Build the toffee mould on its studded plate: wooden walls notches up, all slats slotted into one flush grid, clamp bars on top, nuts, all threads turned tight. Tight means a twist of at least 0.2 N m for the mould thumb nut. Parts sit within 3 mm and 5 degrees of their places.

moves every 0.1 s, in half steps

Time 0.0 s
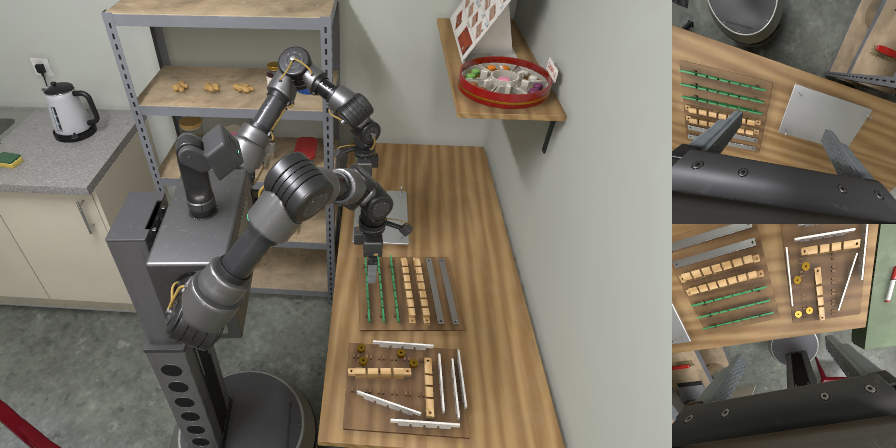C541 R518731478500600500500500400110e479631431 L518740574500600500500500600110e468651606

hold
hold
L499500506
L497498512
L494498522499498497500
L490498529498498496500e472500520
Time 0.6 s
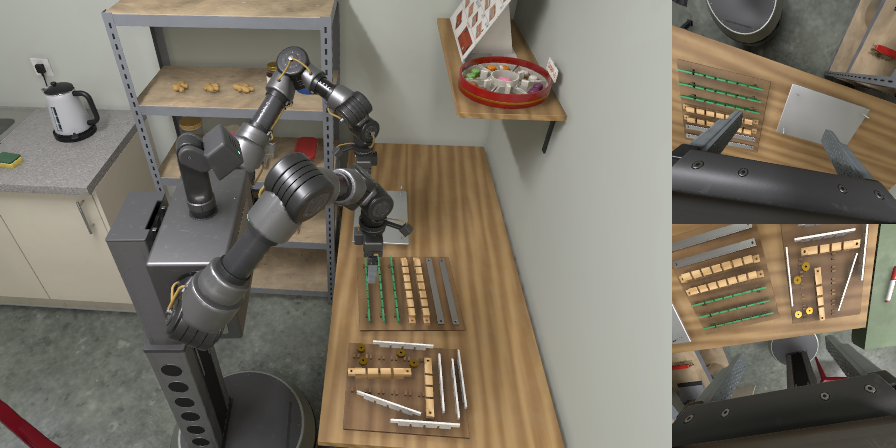C541 R518731478500600500500500400110e479631431 L517740577501600500500500600110e466652608

L486500538496498495500e462502524
L483500544496498495500e458504528
L481504547494498494500e452512534
L478506549494500494500e448514537
L471512553492500493500e443522541
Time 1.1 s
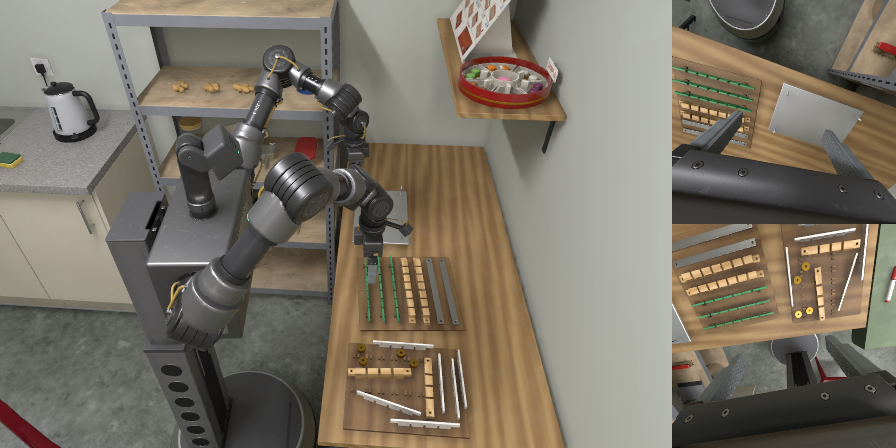C541 R518731478500600500500500400110e479631431 L512741589506600495499505600110e454654615

L468518551490500494500e439528543
L465526547488500493500e437536544
L464532541488502493500e437546544
L464540532486504492500e438556542
L464548521484504493500e441564540
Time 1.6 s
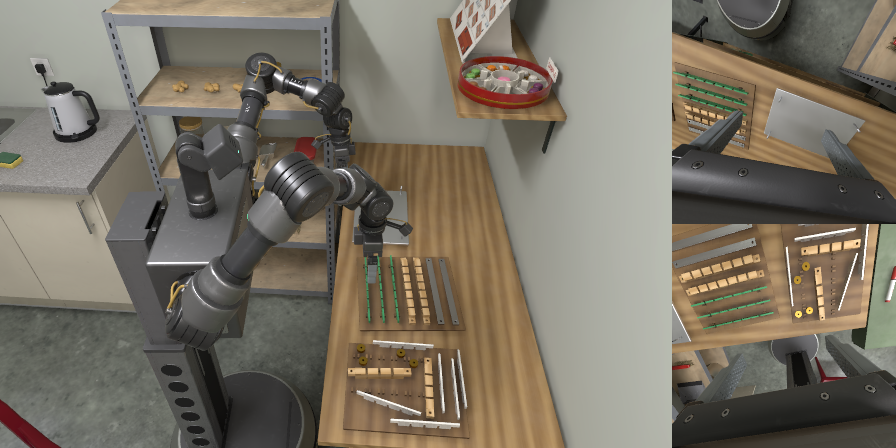C541 R518731478500600500500500400110e479631431 L503749599512598483501517599110e438664627

L466556510481506493500e445570537
L469560498481506493500e454578533
L474564485482508494500e463586531
L481566470481510493500e477590523
L486566457481512493500e488590516
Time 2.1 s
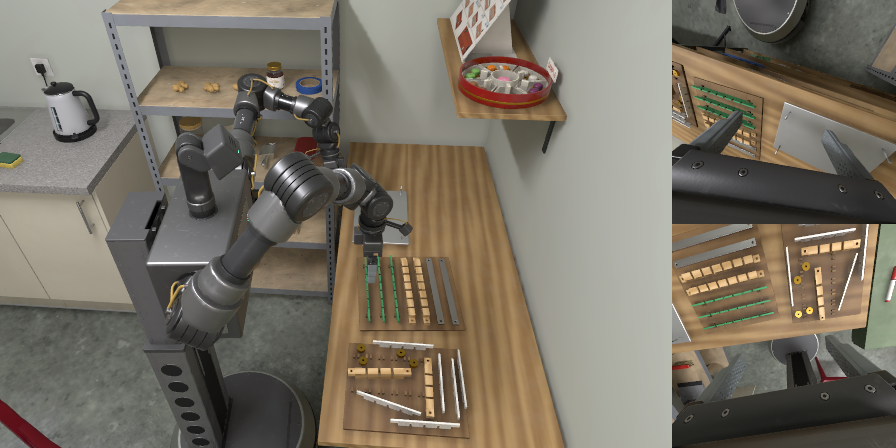C541 R518731478500600500500500400110e479631431 L497765596517592465510534594110e427685635

L491566441481514496500e502594513
L496562428481516496500e514594508
L502558418482520494500e527590502
L509552407485526494500e541586497
L508546400487530495500e556582489
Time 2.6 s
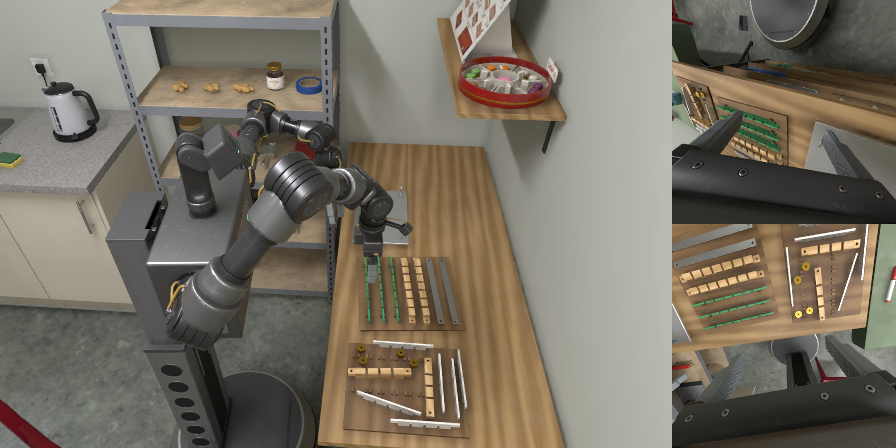C541 R518731478500600500500500400110e479631431 L497780576513585449528546584110e431708636

L512534393488534493500e569570483
L509530391491536492500e576556478
L511520392494538490500e584542473
L508516397497542489500e592530466
L505510405502544489500e594516463
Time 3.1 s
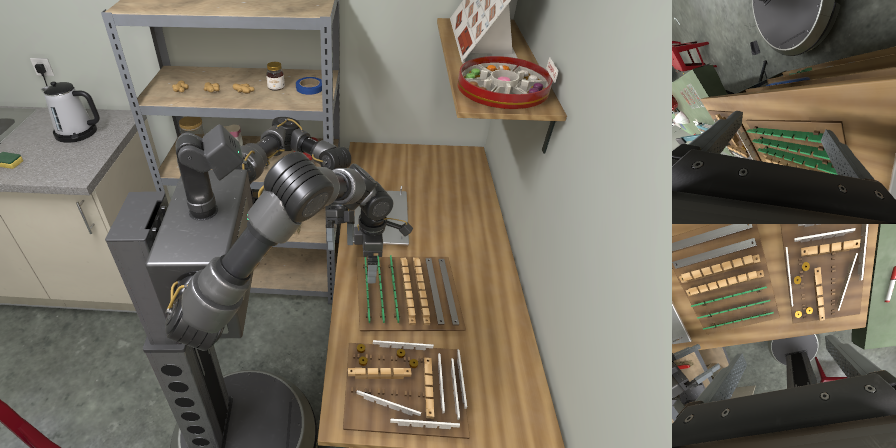C541 R518731478500600500500500400110e479631431 L500786549500581442558547566110e451722630

L504506416504542489500e595502459
L503504425508542486500e595490454
L500502437511544486500e590476454
L499500451514542485500e584466452
L502500466518540485500e577454453
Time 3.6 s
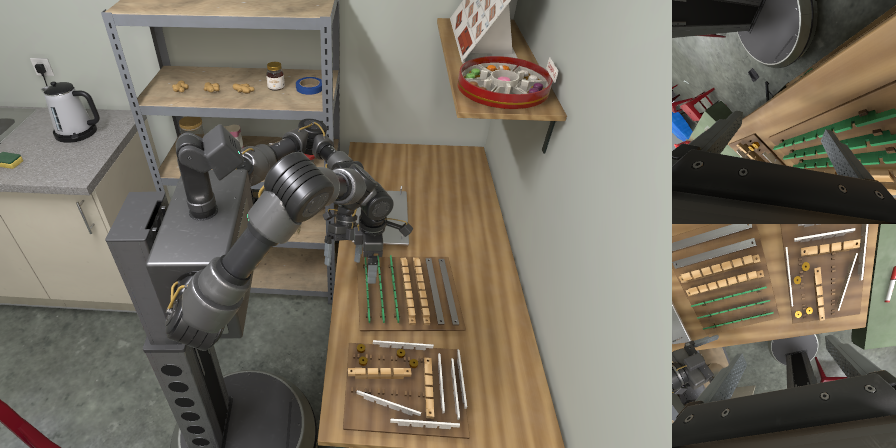C541 R518731478500600500500500400110e479631431 L501787533490587452584533543110e475718619

L504498477520538486500e571448451
L506498490520536486500e564442452
L508496498523532486500e556440452
Re500500500 L511494509523530486500e546438453
L512492514523528486500e539436458
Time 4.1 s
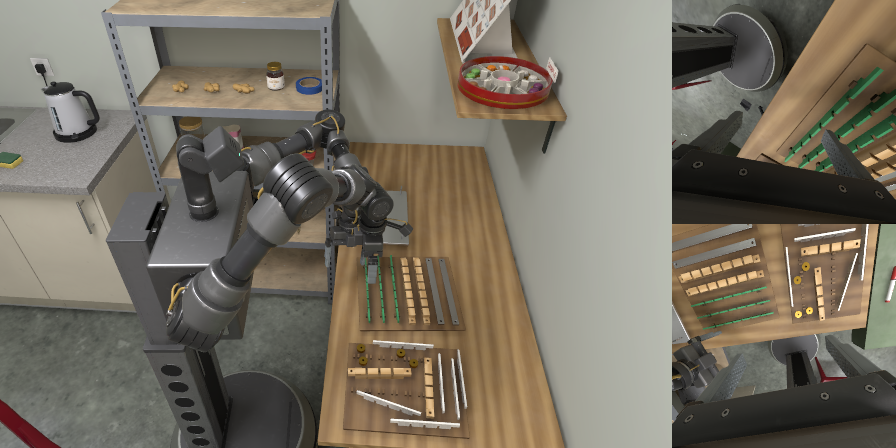C541 R518731478500600500500500400110e478632431 L503786532490596473597516520110e490704607

L514490520522526487500e533434457
L514492523523522488500e529444459
L518488525521518489500e521446461
L515488525520516491500e516450470
L513488524516512493500e510456476
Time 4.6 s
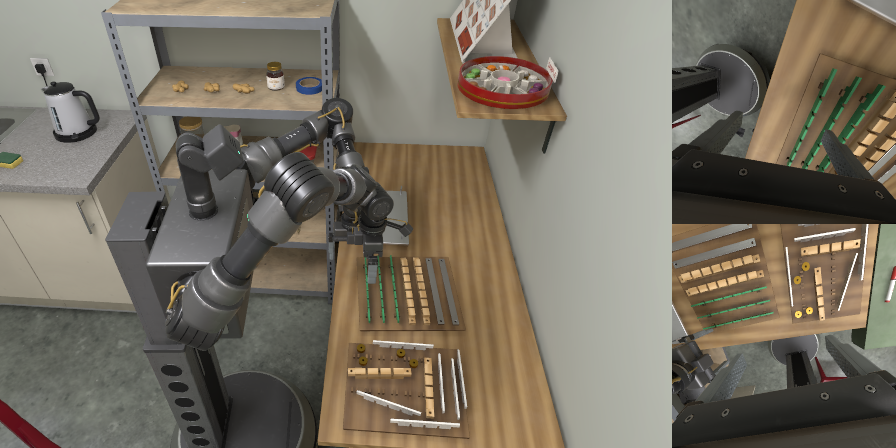C541 R518731478500600500500500400110e479631431 L506784537496599490600505506110e497689598

L513488522513510494500e507462476
L512490519511508493500e505470480
L508492514509506496500e504478486
L505494508507504497500
L502498504
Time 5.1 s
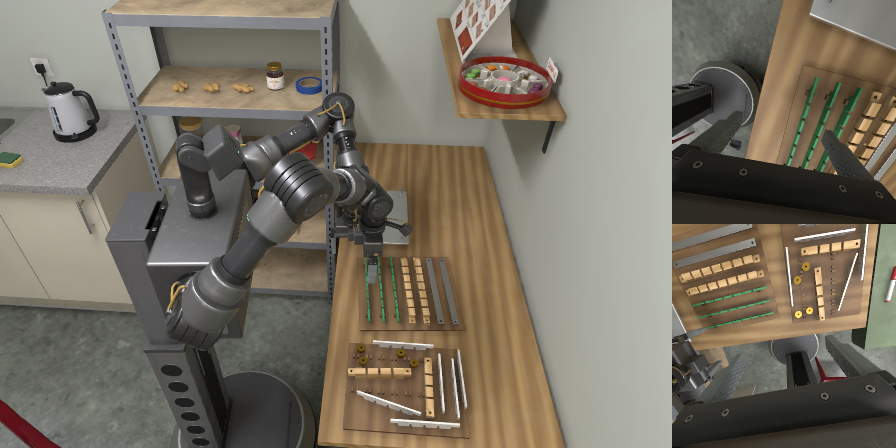C541 R518731478500600500500500400110e479631431 L509781542500600500600500499110e498682594

hold
hold
hold
R480500498 L516502489500500500460
R459500494 L535504477500500500460
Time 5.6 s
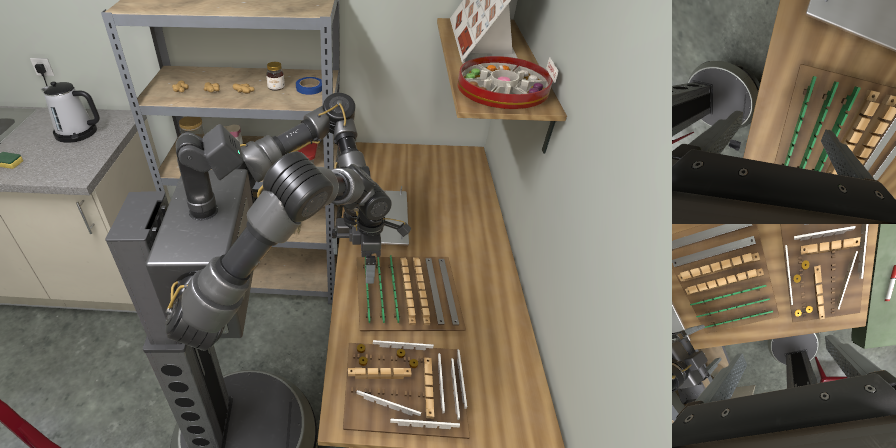C541 R517731478500600500500500400110e478631431 L510782541500600500600500499110e499682593

R441498490 L554508464500500500460
R427500487 L565510457500500500460
R416500485 L576514450500500500460e535508437
R409500481e478478466 L582514449500500500460
R408500478e485484459 L585514448
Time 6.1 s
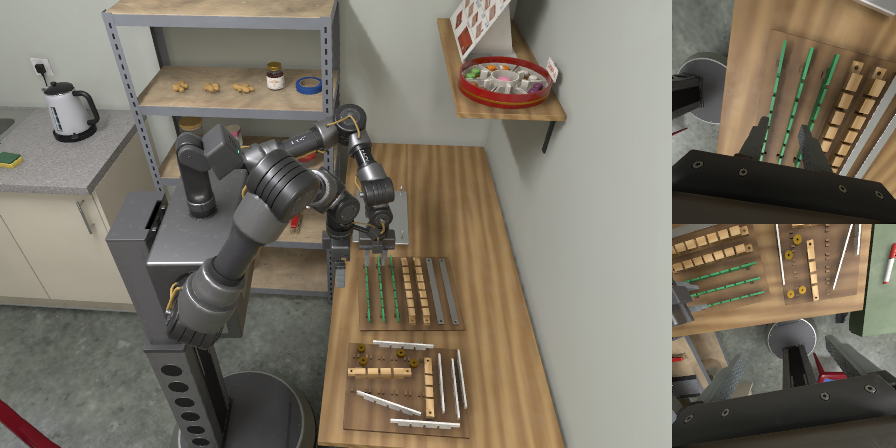C541 R496731474500600500500500400110e472625425 L529785530499600500600501499034e507684579

R409500474 L586514446
R421500472 L583516447
R433500476 L582518449
R450500482 L572522454
R464500486 L559524463
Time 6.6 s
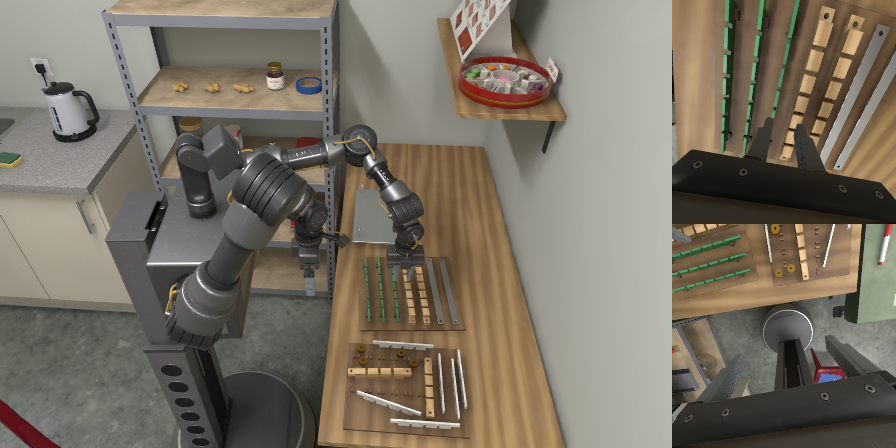C541 R479731468500600500500500400110e468621417 L549790517499600500600501499030e514691560

R477500491 L542526476
R484500495 L528524484
L513520494
L505514499
L500508500
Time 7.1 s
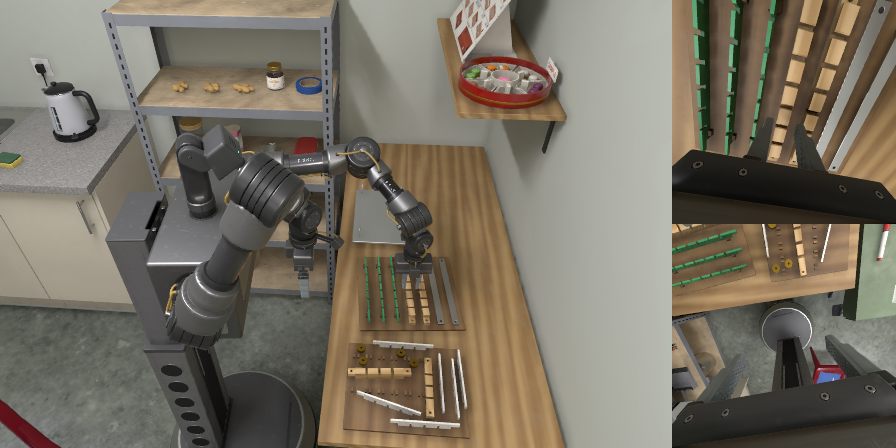C541 R476731467500600500500500400110e466621416 L555795514500600500600500499030e516696552

hold
hold
hold
L500518500
L502538501
L500550500e503530488
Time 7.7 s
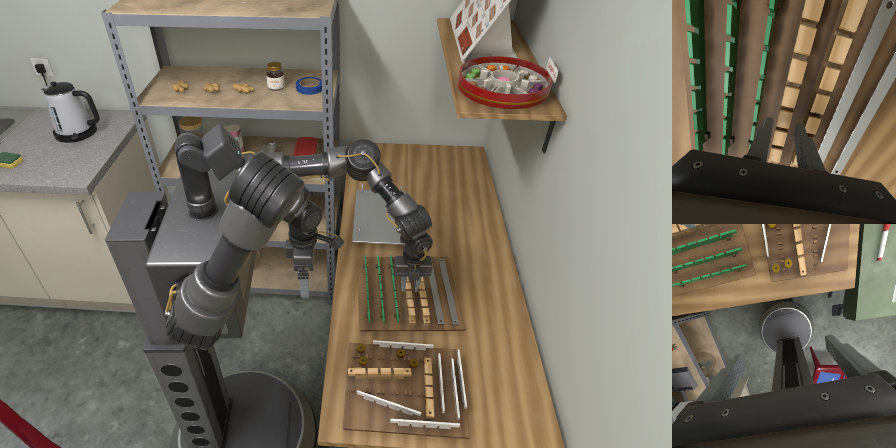C541 R476731467500600500500500400110e467621416 L555799514500600500600500499030e516699551

L500544500
L500532500
L500522500
L501510498
hold
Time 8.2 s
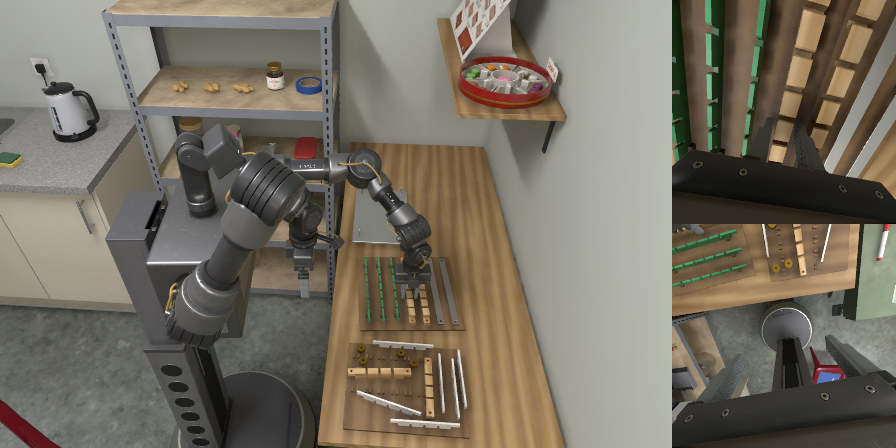C541 R476731467500600500500500400110e467620416 L555806514500600500600500499030e516704550

hold
hold
L499498502500500500470
hold
hold
hold
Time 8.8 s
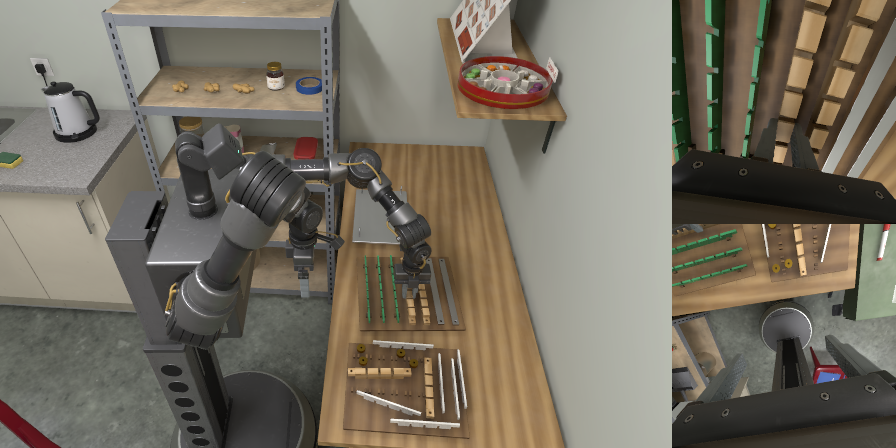C541 R476731467500600500500500400110e467620416 L555806514500600500600500499019e516704550

hold
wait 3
L500488500
L500468500
L501444505
L501426514
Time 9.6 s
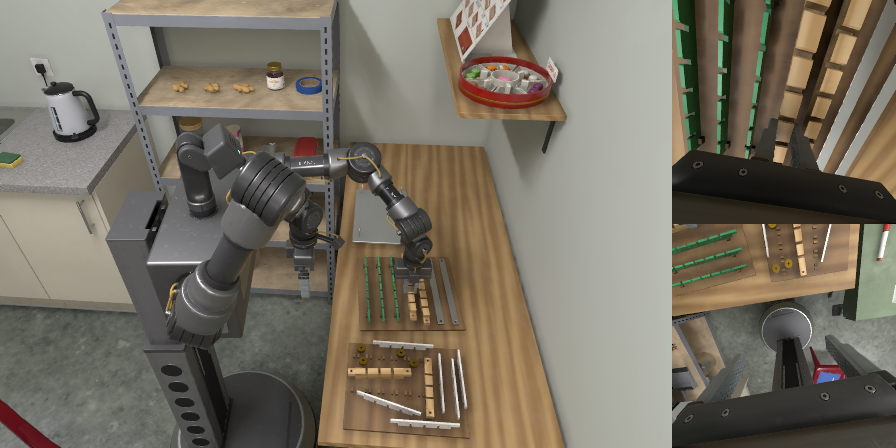C541 R476731467500600500500500400110e467620416 L555799515500600500600500499019e516700551

L504428540
L510448573500502500500
L513472599e484468565
L513490608500504500500e483492571
L513496610e482508573
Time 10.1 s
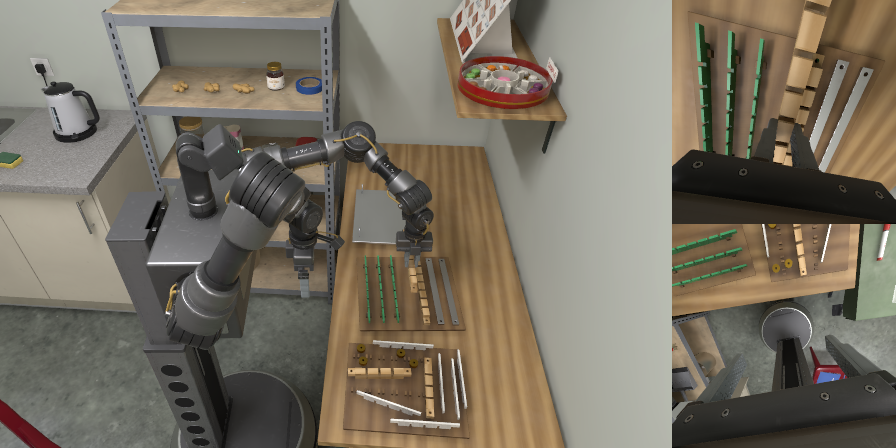C541 R476731467500600500500500400110e467621416 L557789536500600500600500497019e513691566

L513498610502504501500e482510566
L514498609502506501500e481510559
L514500609
L514500609500504500500
L513502608501504498500e482518545
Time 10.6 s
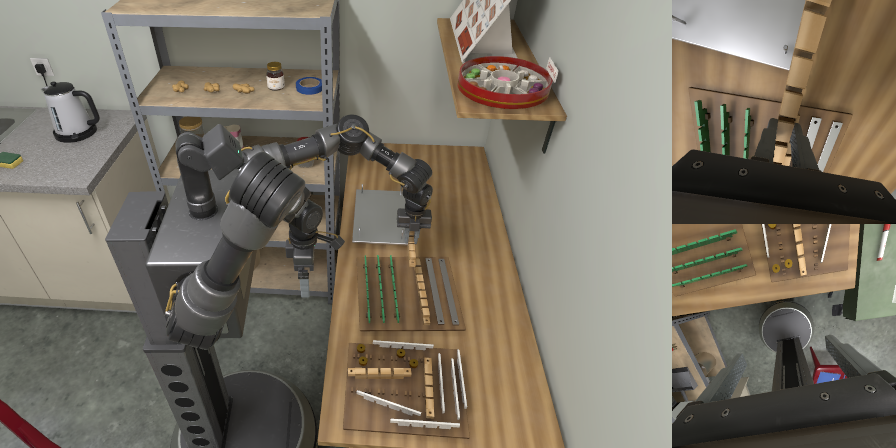C541 R476731467500600500500500400110e467621416 L561789564500600500600500493019e508694580

Re495498501 L514502601
L511504588500502500500
L509506571
L507508551
L505512531
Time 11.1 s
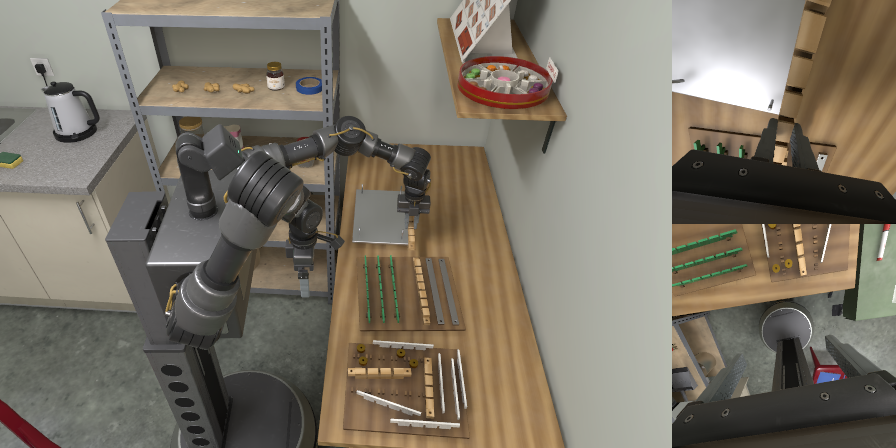C541 R476731467500600500500500400110e466620416 L563791583500600499600500491019e505698586

L501510517
L500506507
hold
L500500500
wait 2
L497500517
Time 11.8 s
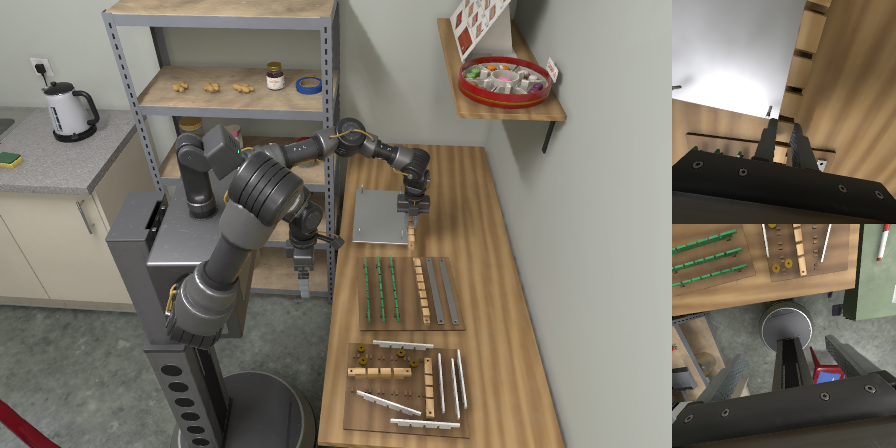C541 R476731467500600500500500400110e466620416 L563792584500600500600500492019e505699586

L494500538
L490498559
L489498570
L487498576
L488500574e491520518
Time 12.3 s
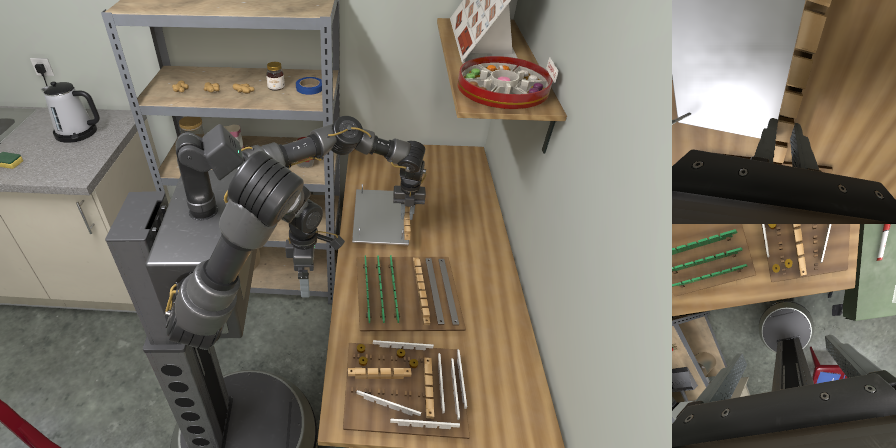C541 R476731467500600500500500400110e466620416 L561792598500600499600500491019e503700591

L491500562e496522511
L491500546
L495498527
L498498515
hold
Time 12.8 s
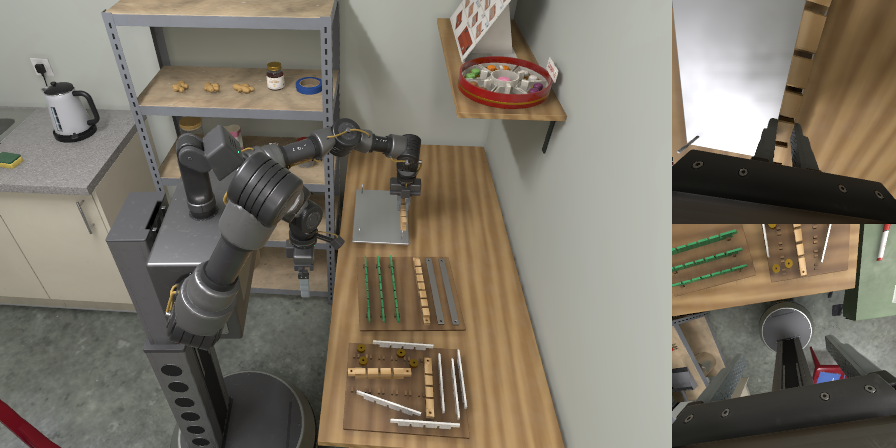C541 R476731467500600500500500400110e466621416 L559792609500600499600500492019e502704593

L500498500
L500498500
hold
L500500500
L500502500
L500504500500502500500
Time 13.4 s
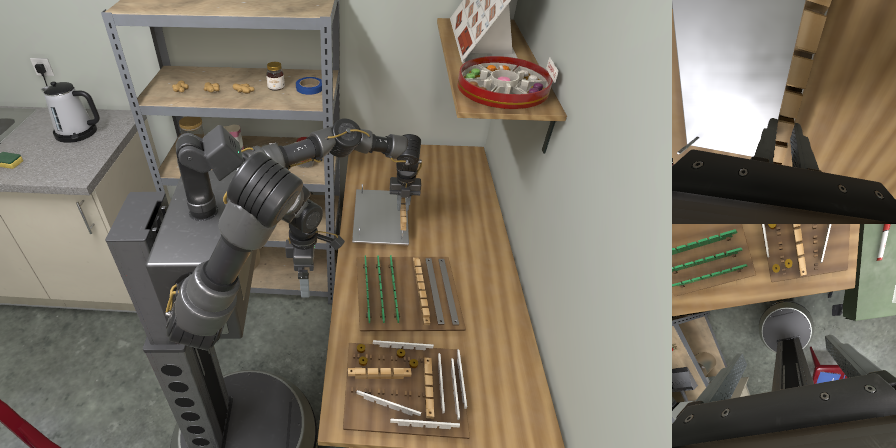C541 R476731467500600500500500400110e466621416 L559792610500600500600500492019e502704593

L500506500
L500508500
L500510500
L498512499
L498512499
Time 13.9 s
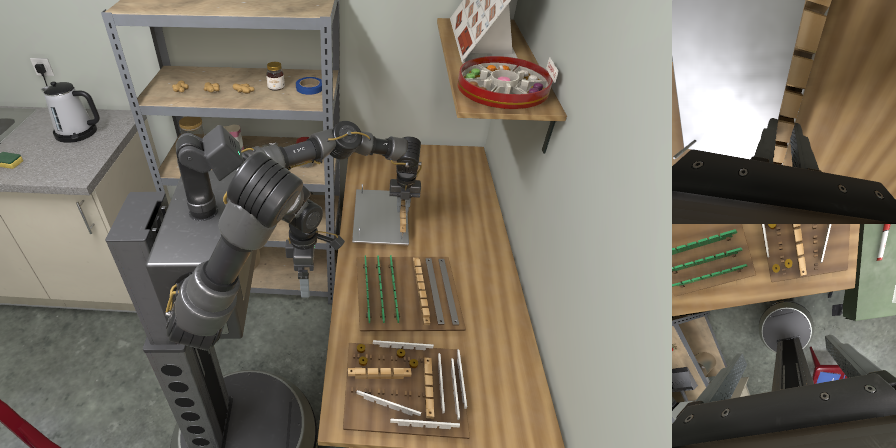C541 R476731467500600500500500400110e466621416 L559795610500600499600500491019e502706592

L500512500
L500510500
L501510498
L500510500
L500512500
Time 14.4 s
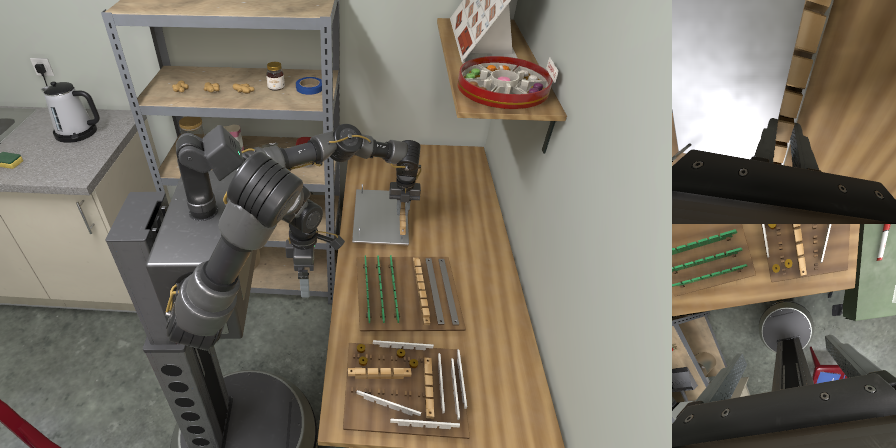C541 R476731467500600500500500400110e466621416 L559798609500600499600500491019e503708591

L500512500
L500512500
L500510500
L500510500
L501510498
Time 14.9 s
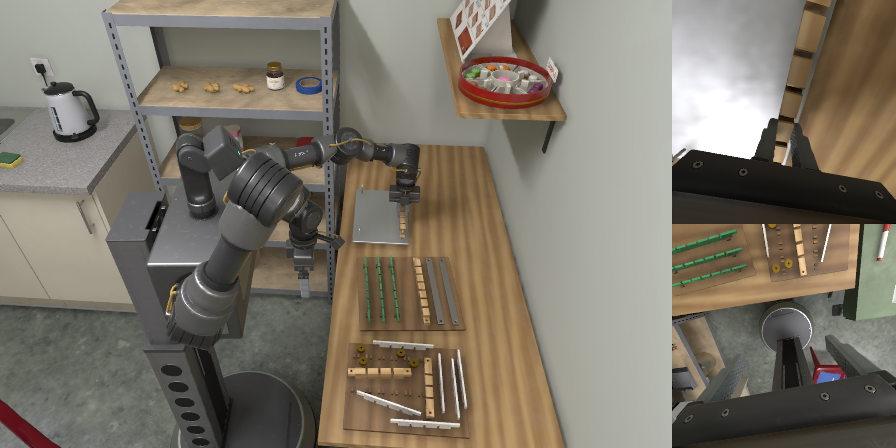C541 R476731467500600500500500400110e466621416 L559801610500600499600500491019e503710590

L501512498
L501512498
L500512500
L500510500
L500510500
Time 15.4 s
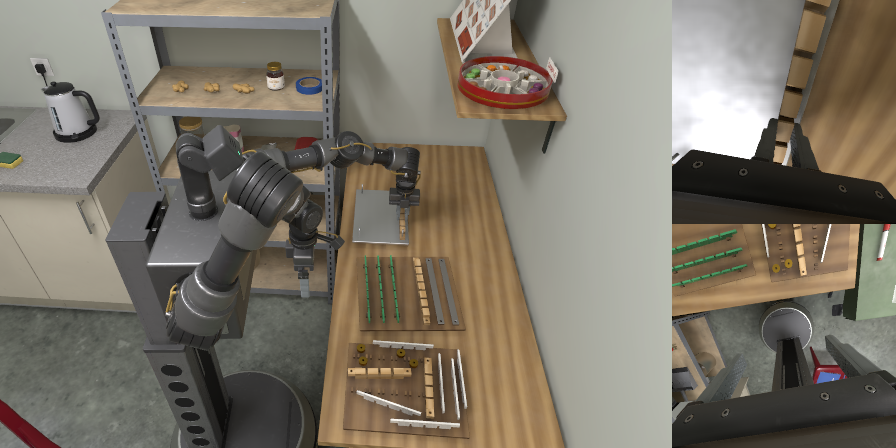C541 R476731467500600500500500400110e466621416 L559804609500600499600500491019e503713589

hold
hold
hold
L500500500
hold
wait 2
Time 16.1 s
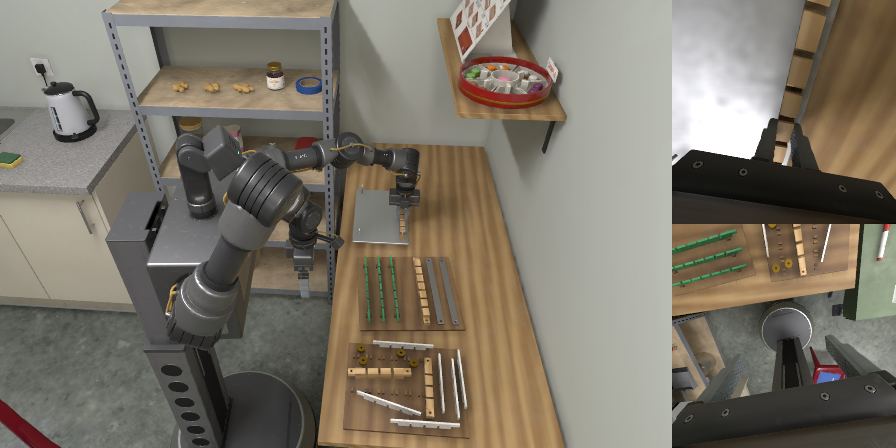C541 R476731467500600500500500400110e466621416 L559805609500600500600500491019e504713589

L500500500500500500511
hold
hold
hold
hold
L500482500
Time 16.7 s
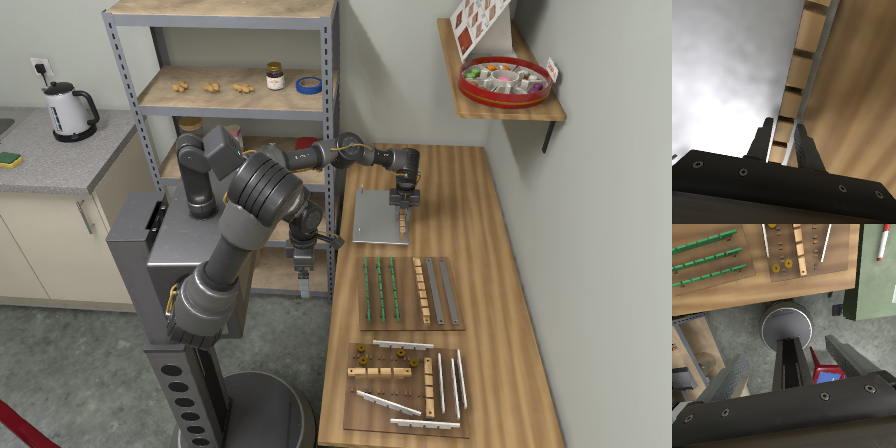C541 R476731467500600500500500400110e466621416 L559805609500600500600500491030e504713589

L498460499
L501438487
L501428468
L503440437
L504462407500498500500
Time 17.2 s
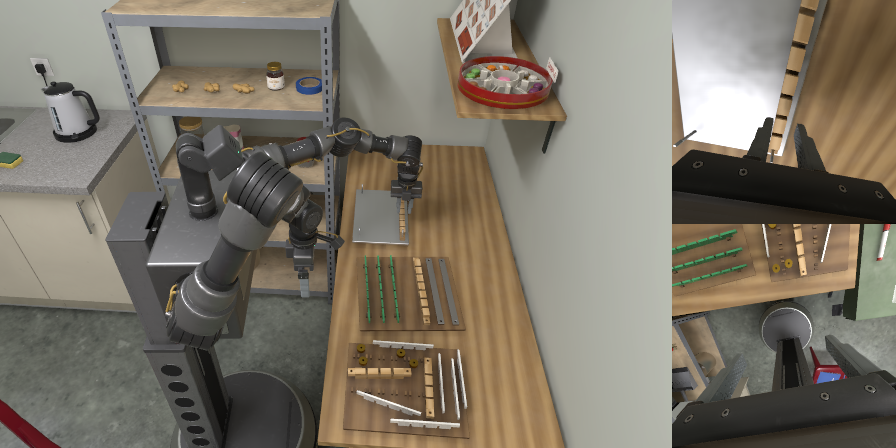C541 R476731467500600500500500400110e466621416 L560791603500600500600500491030e502702593

L507484387500496500500
L510494382500496500500
L510500382499496502500
L507502383499496502500
L507500383500496500500e525494450
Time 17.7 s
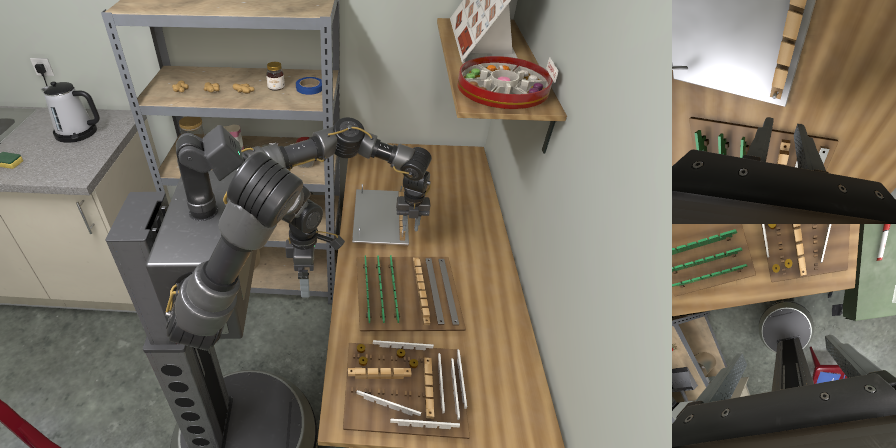C541 R476731467500600500500500400110e466621416 L562789574500600500600500495030e505700586

L507500383500496500500
L509498384500496500500
L507500383500496500500
L509500384500496500500
L508502386e524494417
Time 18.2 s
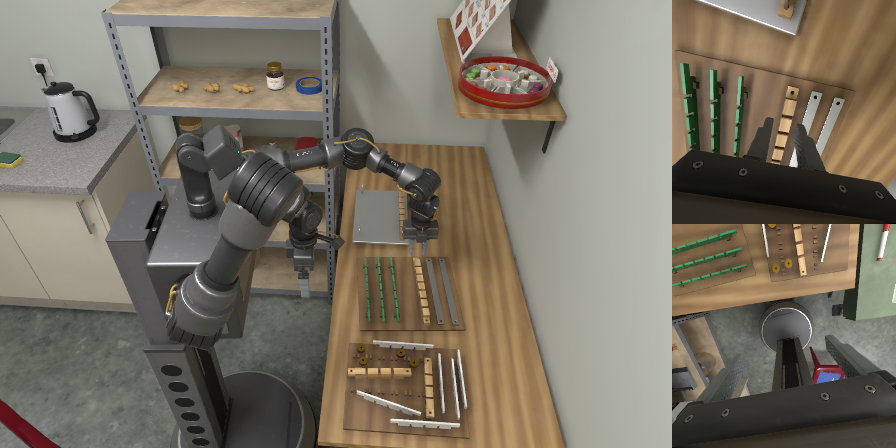C541 R476731467500600500500500400110e466621416 L564789547500600501600500498030e512701569

L506506396498498499500e515496420
Re498500499 L505508410e513504427
L503516437
L505518456
L502526478
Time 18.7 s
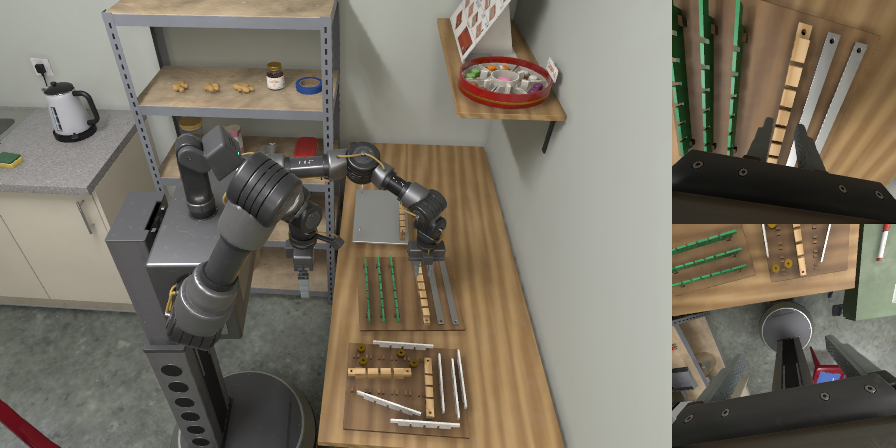C541 R476731466500600500500500400110e466621416 L566792524500600500600500499030e516702553

L502516489500500500500
L500508496
hold
hold
L499500502
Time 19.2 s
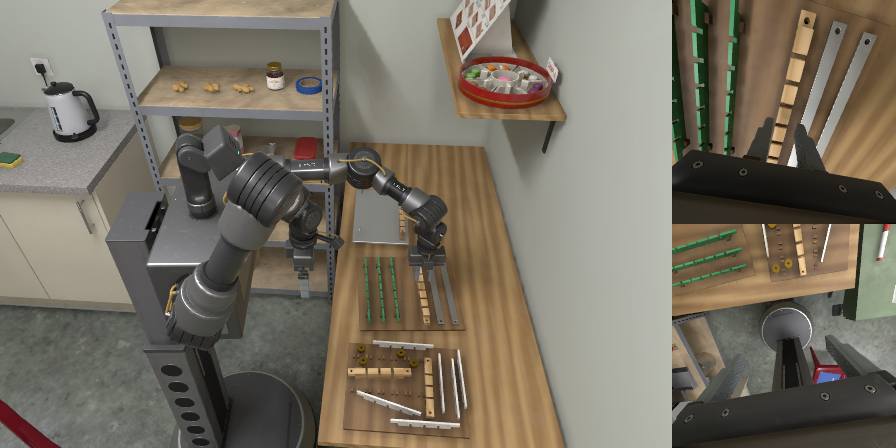C541 R476731467500600500500500400110e466621416 L566795523500600500600500499030e516704551

L499502502
L499516502
L500534500
L500546500
L500546500
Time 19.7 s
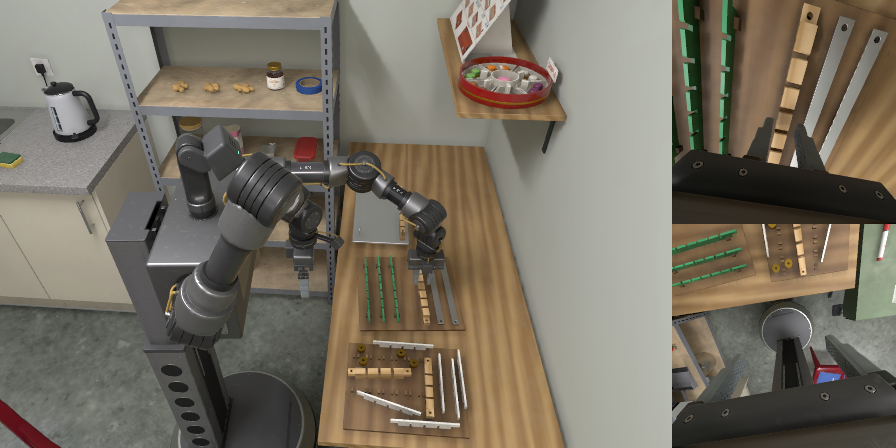C541 R476731467500600500500500400110e466621416 L566799523500600500600500499030e516708550

L500538500
L500524500
L500512500
hold
hold
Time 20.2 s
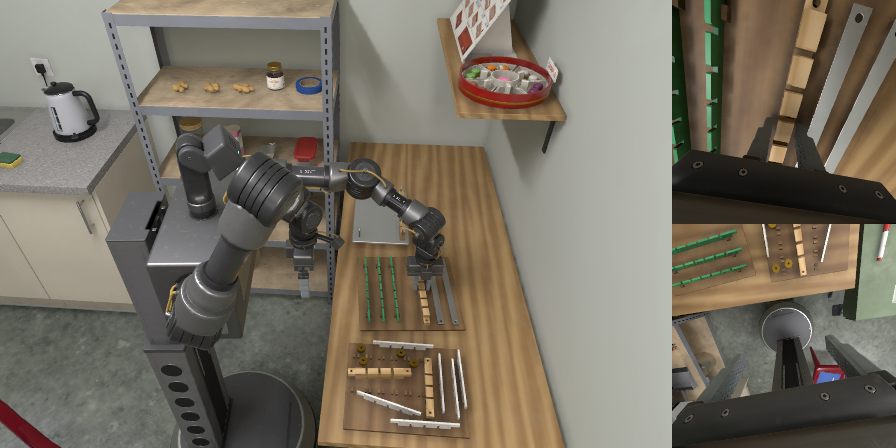C541 R476731467500600500500500400110e466621416 L566806523500600500600500499030e516712549

hold
L500500500500500500470
hold
hold
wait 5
L500490500
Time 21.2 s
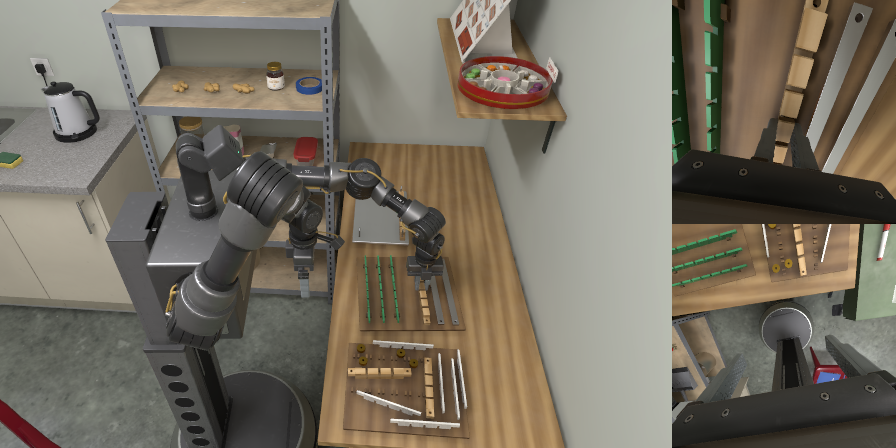C541 R476731467500600500500500400110e466621416 L566806523500600500600500499019e516712549

L500470500
L497446505
L493426516
L483426536
L470444566
